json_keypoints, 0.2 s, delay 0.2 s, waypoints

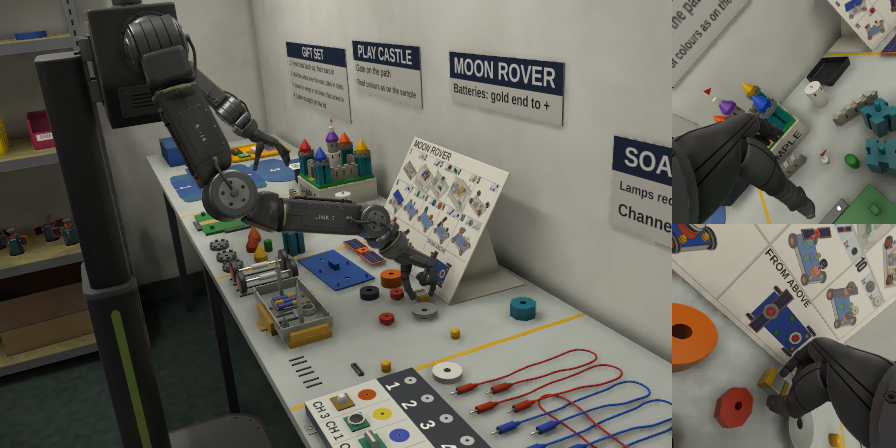R 505 -384 820, -3 -17 -98, 98 -18 0, 16, tips 12 19 104, 12 59 105, 5 36 62, -8 33 56, -18 33 50. L 410 357 962, 0 0 -100, -98 18 0, 81, tips 13 10 103, 18 -89 104, 3 -90 105, -11 -90 102, -24 -88 86. Base. Camera -78 -1470 1451, 33 88 -35, 92 -38 -9
{"right": {"points": [508.8, -363.1, 938.5, 487.2, -380.5, 820.4, 522.9, -387.0, 820.4], "thumb": [12.4, 19.0, 104.4], "index": [12.5, 59.5, 105.3], "middle": [5.4, 36.3, 62.1], "ring": [-8.0, 33.3, 55.6], "little": [-18.2, 33.0, 49.7]}, "left": {"points": [411.0, 357.5, 1082.0, 361.0, 366.1, 962.2, 460.0, 348.1, 961.8], "thumb": [12.6, 10.4, 103.3], "index": [17.7, -89.1, 104.2], "middle": [3.4, -89.6, 105.2], "ring": [-10.5, -90.1, 102.1], "little": [-23.7, -87.9, 85.7]}, "base": [0.0, 0.0, 0.000]}

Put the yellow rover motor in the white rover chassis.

{"right": {"points": [508.3, -363.2, 937.0, 495.5, -382.3, 818.8, 515.2, -385.6, 818.9], "thumb": [13.4, 25.6, 103.5], "index": [13.5, 51.2, 104.5], "middle": [5.3, 36.4, 61.6], "ring": [-8.0, 33.4, 54.9], "little": [-17.8, 32.9, 49.0]}, "left": {"points": [410.6, 356.4, 1082.4, 360.6, 365.1, 962.6, 459.6, 347.1, 962.2]}, "base": [-0.1, -0.1, 0.000]}
